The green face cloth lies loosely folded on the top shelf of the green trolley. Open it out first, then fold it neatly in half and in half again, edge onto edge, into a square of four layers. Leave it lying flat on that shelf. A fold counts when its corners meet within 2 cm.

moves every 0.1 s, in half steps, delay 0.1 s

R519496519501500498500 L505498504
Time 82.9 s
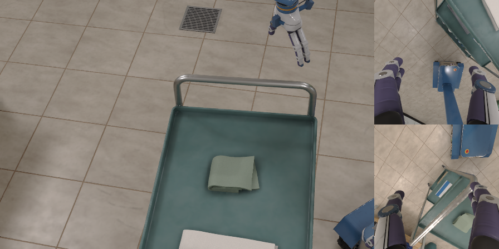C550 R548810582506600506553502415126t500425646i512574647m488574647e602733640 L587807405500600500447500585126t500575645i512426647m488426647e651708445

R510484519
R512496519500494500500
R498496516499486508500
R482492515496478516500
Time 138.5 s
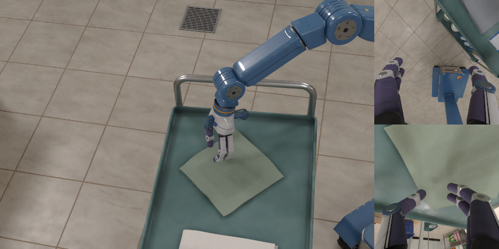C550 R493851524482597483547493412042t500470645i512529646m488529647e579767562 L586857405500600500447500585126t500575645i512426647m488426647e651760445

R500502530501478498500
R505502523501484498500
R510500514500492500500
R512500509500498500500
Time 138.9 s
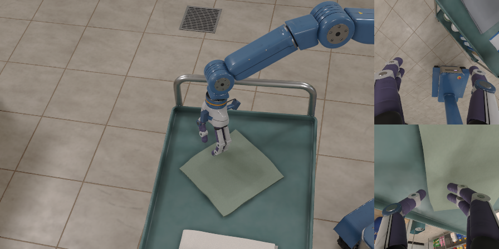C550 R490852529488597480561492421042t500470645i512529646m488529647e576772564 L586857405500600500447500585126t500575645i512426647m488426647e651760445

hold
hold
R514516503501506498500
R515530499499508497500
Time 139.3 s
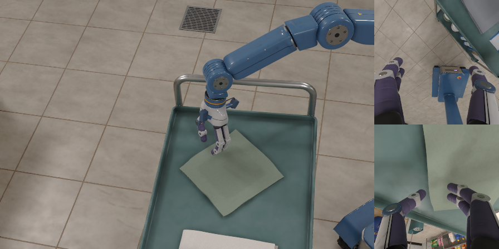C550 R490852529488597480562492422042t500470645i512529646m488529647e576773564 L586857405500600500447500585126t500575645i512426647m488426647e651760445

R515532501
R514524503
R515514505
Rt500499501
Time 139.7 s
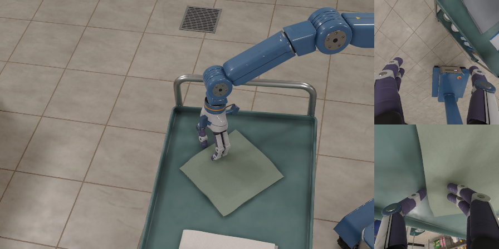C550 R490857528488597480560491420041t500470645i512529646m488529647e575776563 L586857405500600500447500585126t500575645i512426647m488426647e651760445

R516510508501502498500
hold
hold
R514510507492500497500i500501501
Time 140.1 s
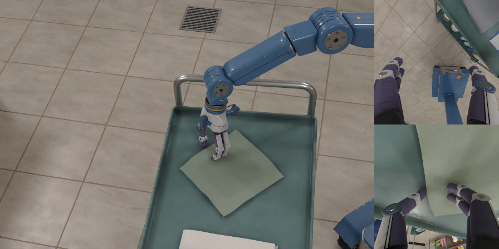C550 R490857528487597480559491420041t500471645i512529646m488529647e575776563 L586857405500600500447500585126t500575645i512426647m488426647e651760445

R514510507486502497500t500500501
R516510508489502496500t500504500i500497500m500497500
R518512504493500495500t500506499i500494499m500495499
R521512501496500494500t500509498i500493498m500493499
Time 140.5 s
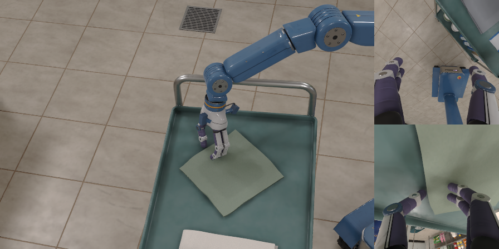C550 R489857528487596474559486420041t500471645i512529647m488528647e575776565 L586857405500600500447500585126t500575645i512426647m488426647e651760445

Rt500505499i500495499m500495499
R520508503505500498500t500506499i500494499m500494499
R520506503515500499500t500505499i500495499m500495499
R521504501519500500500
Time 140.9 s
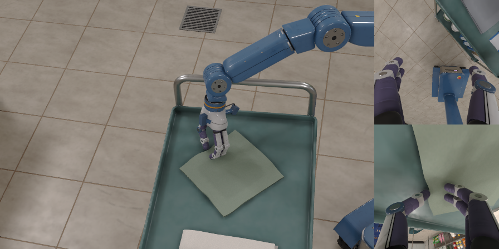C550 R490857528488596474559485421026t500479644i512522646m488521645e575776565 L586857405500600500447500585126t500575645i512426647m488426647e651760445

R520502503520500503500t500501500i500497500m500499500
R520502503522500504500
R518502504521502506500t500499501i500500501m500500501
R518502504521502506500m500501501
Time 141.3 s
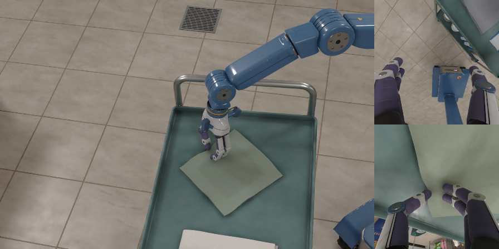C550 R491857527486598488560498420021t500481643i512519645m488519645e576775560 L586857405500600500447500585126t500575645i512426647m488426647e651760445

R518502504521500506500m500500501
R518504502526500505500
R521504501531502509500t500502500i500499500m500499500
R523504502532502512500t500505499i500497500m500496499
